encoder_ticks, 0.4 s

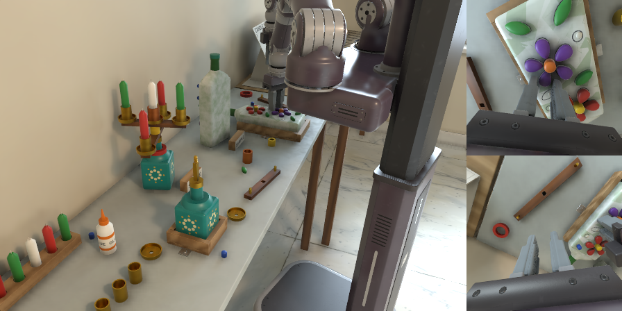R joints 17 42 17 86 1 34 -75, 487 -320 190, 1 1 -100, -84 55 0, 22. L joints -50 63 28 50 0 39 32, 381 -197 76, 0 0 -100, 32 95 0, 24. Torso joints 807. Base. Camera -341 1036 659, 52 -70 -49, -80 -60 2
2243,2529,2241,3031,2056,2433,1199,22,1475,2763,2362,2618,2047,2493,2410,24,807,0,0,2048

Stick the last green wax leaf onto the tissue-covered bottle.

2195,2481,2271,3095,2051,2386,1155,22,1494,2638,2420,2724,2047,2454,2371,24,808,0,0,2048
